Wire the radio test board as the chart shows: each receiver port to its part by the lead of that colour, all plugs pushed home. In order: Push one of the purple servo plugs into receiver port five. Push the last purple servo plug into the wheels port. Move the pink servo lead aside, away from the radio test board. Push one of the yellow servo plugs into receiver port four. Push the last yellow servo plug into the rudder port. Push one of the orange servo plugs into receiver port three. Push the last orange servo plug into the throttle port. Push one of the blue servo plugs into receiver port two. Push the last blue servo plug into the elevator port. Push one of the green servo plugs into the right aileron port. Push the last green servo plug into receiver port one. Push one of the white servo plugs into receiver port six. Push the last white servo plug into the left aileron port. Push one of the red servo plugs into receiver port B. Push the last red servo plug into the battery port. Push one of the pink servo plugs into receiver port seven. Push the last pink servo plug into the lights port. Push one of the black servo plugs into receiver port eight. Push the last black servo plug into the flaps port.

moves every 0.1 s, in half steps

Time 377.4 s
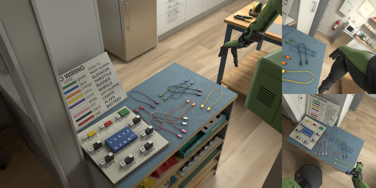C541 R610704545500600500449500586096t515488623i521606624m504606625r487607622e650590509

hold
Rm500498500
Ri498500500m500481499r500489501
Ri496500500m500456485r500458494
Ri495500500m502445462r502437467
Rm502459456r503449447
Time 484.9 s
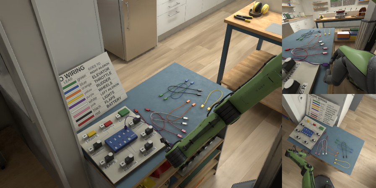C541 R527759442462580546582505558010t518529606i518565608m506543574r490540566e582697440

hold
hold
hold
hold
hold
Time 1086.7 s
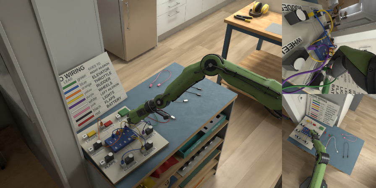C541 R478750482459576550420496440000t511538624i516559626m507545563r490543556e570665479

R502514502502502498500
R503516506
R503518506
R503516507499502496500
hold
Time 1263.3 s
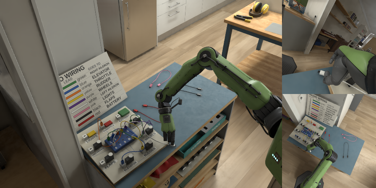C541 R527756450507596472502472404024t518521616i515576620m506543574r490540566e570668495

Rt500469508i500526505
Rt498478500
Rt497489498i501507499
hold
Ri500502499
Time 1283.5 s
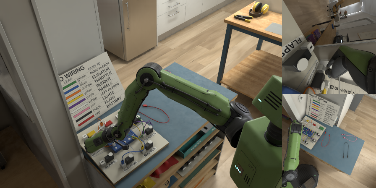C541 R430752442457574553420496441000t513536624i516558626m507545563r490543555e503653446

R504516501502500498500
Rt508530487
hold
hold
R498502500500500500500
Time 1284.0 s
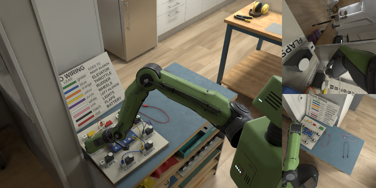C541 R430752442457573553420496440000t513537624i516558626m507545562r490543555e503653446

hold
R498504502
hold
hold
R498502500500500500500
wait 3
Rt506525490i504474488
R500502500t502510497i501490497
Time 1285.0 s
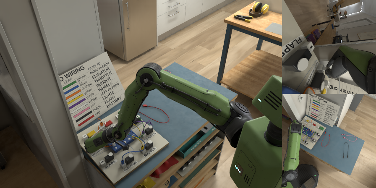C541 R430752442457573553420496440000t515536624i517557626m507545562r490543555e503653446

Rt500499500i500501500
Rt500498500i500502500
Rt501497500i500503500
Rt501496500i500503500
Rt501495500i499504500m500500502r500498504
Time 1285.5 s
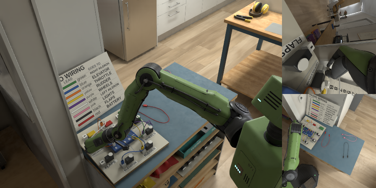C541 R430752442457573553420496440005t514534624i516561626m507545562r490543555e503653446

Ri499502499m500499507r500499505
R500500500t502495500m500499505r500499505
Rt502495501m500498505r500499506
Rt502495501m500500505r500499505
R504498499t502494501r500499504
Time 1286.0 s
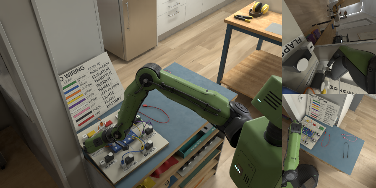C541 R429752442457573553420496440006t514532624i516563625m507543570r490541564e503653446

R508492498498498498500m499501504
R511478494498498500500
R512462489497496505500t502495501r500500501
R515446483498494509500t500501500m500500501
R518442478498494509500t499503500
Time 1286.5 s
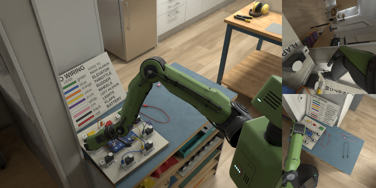C541 R433743439453572550422492438011t516527624i516563625m506543574r490540566e507648451

R513460483497496507500
R505484493498498502500t499502500
hold
R498500500
R500496500
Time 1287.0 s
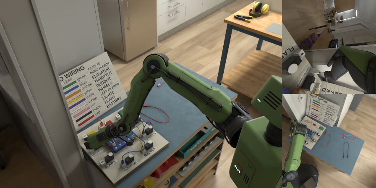C541 R433740437451572549423490437009t515530624i516563625m506543574r490540566e510646454

R510476490499496504500
R521450480496494509500
R524422479495492515500
R521404484496492521500
R516400487499492525500
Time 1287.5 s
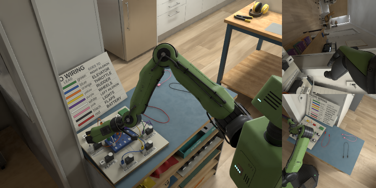C541 R438723433440567544429479433009t515530624i516563625m506543574r490540566e519642464

R512408489499496525500
R507440493499498516500
R503474495
hold
hold
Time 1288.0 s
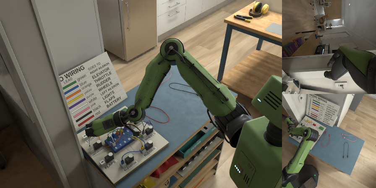C541 R439712431433561543432473432009t515530624i516563625m506543574r490540566e526642471

hold
B493500501
B479500504
B463500507
B451500509
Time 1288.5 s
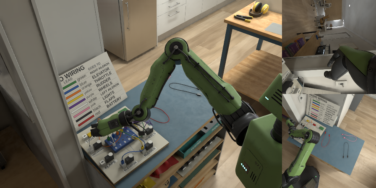C541 R447713432433561542433473431009t515530624i516563625m506543574r490540566e532642472

B443500510
B440499511
B444499512
B452500509
B465500505
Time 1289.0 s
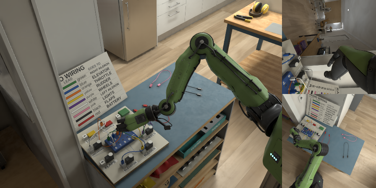C541 R470712436431561539435473429009t515530624i516563625m506543574r490540566e556642479

B481500504
hold
hold
hold
hold
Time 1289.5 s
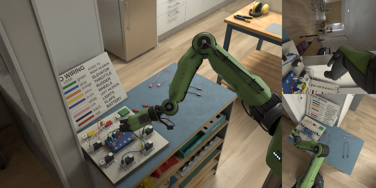C541 R473713436431561539436473428009t515530624i516563625m506543574r490540566e559642480

hold
hold
hold
hold
hold
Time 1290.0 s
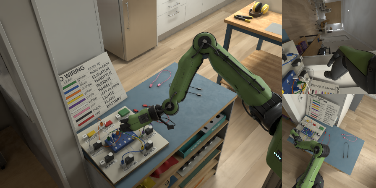C541 R474712437431561539436473428009t515530624i516563625m506543574r490540566e559642480

hold
R500494500
R500482500e500482500
R500466500e500462498
R502448500e502452502
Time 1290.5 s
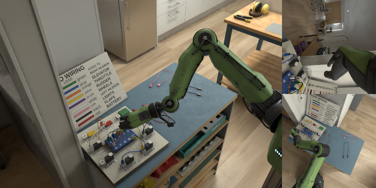C541 R474707437431561539436473428009t515530624i516563625m506543574r490540566e559639480

R502442500e505456507
R502442500e505454505
R500446500e502454502
R500454500e500452498
R500464500e495454493
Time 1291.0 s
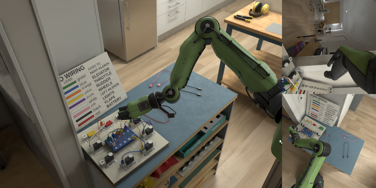C541 R474695437430560538436472428009t515530624i516563625m506543574r490540566e560626481

hold
hold
hold
hold
R500498498
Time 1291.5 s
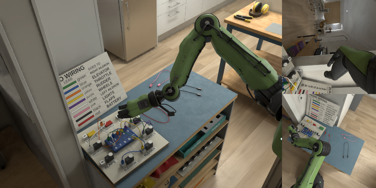C541 R474693437431561539436473428009t515530624i516563625m506543574r490540566e559623481

R502498498
Rt500497501i499505502
Rt500485503i499518503
Rt500470501i499529501
Rt500464498i500533497
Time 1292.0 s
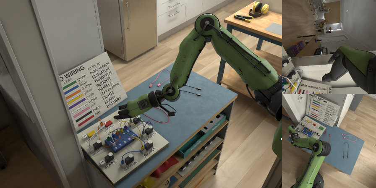C541 R474693437431561539436473428031t515516627i515581628m506544574r490540566e559623481

Rt501472496i501525496
Rt500485497
hold
hold
R512502522497512507500t500503501i499493502
